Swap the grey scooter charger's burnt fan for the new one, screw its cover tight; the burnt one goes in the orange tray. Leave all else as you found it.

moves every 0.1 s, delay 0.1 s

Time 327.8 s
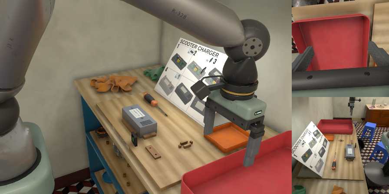C527 R547588362500600500451500587110e462498365

hold
R496502510500503500500
R491506526500508500500
R487509539500513500500
R484510546500515500500
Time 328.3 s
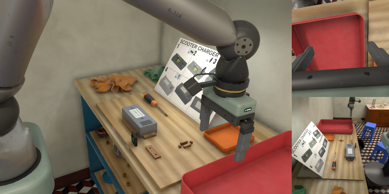C527 R544590369500600500459500591110e461496368

R483510548500516500500
R482511549500516500500
R482511549500516500500
R483511549500516500500
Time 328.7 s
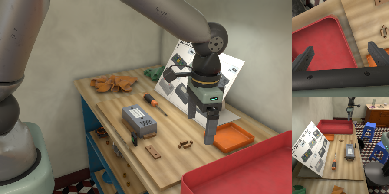C527 R536594391500600500482500598110e457494377

R483511549501516500500
R483511549501516500500
R482510549500516500500
R482511549500515500500
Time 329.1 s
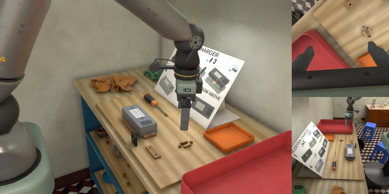C527 R527600415500600500511500599110e455493388

R483511549500515500500
R483511549501516500500
R483511549501516500500
R482511548500516501500
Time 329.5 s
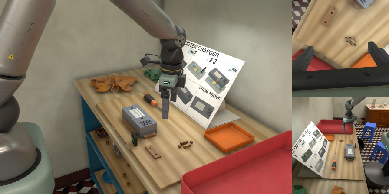C527 R519605437500600500534500594110e455495398

R483511549500516500500e504508522
R483511550501516500500e503509523
R483511549501516500500e501510527
R483511549500516500500
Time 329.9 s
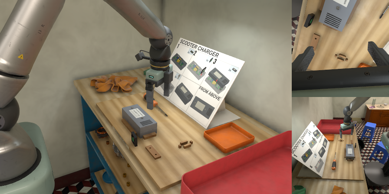C527 R512609456500600500554500584110e456497406

R483511548500516500500
R483511548500516500500
R484510543500514500500
R488508534501511499500
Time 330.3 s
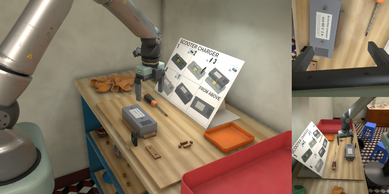C527 R503614477499600499573501569110e455503420

R493504521501507499500
R497501508
R499500501
hold
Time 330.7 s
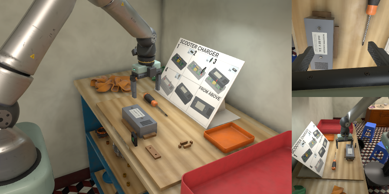C527 R501616485500600500578500562110e454506426

R500500500500500500460
R501503508500501500460
R501507522500503500460
R502512535500505500478
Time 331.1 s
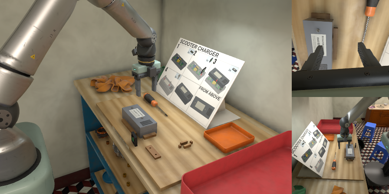C527 R501616487500600500579500561057e454507427

R502514541500506500500
R502515544500506500500
R502514545500506500500
R502517543501505500500
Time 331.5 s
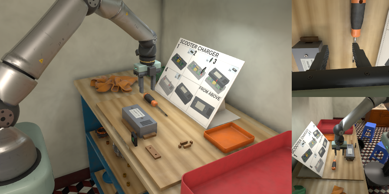C527 R501623508500600499585501553048e456523442

R502521540501504500500
R501522533
R500520525
R501512514
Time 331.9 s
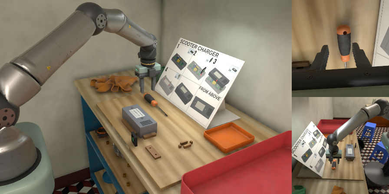C527 R501631522499600500587501550048e458535451

R501505505
R500500501
hold
hold
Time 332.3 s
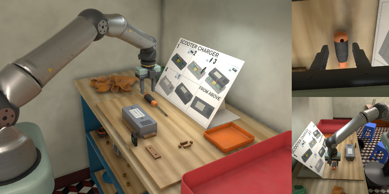C527 R502634524500600500587500550048e458540453

R501507500
R501519501500501500500
R501525501
R500522501
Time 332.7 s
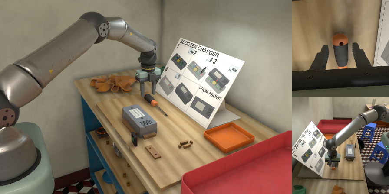C527 R502640525500600500587500549048e459544455

R500514500
R500506500
hold
R500500500500500500460
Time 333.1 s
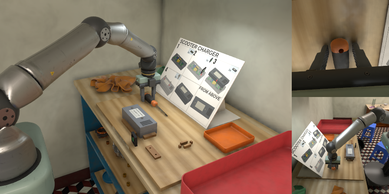C527 R502644525500600500587500549048e459547455

R500500500500500500460
R500500500500500500460
R500500500500500500490
R500500500500500499490
R500500500500500499490
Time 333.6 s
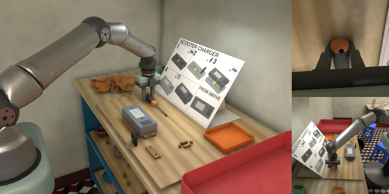C527 R502644525500600500587500549033e459547455

R500500500500500500500
hold
hold
hold
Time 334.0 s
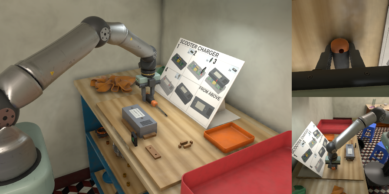C527 R502644525500600500587500549033e459546455

hold
R501486499507500504507e511484486
R501473498514500508500e519469472
R503466496517500509500e521467466
R503468496517500509500
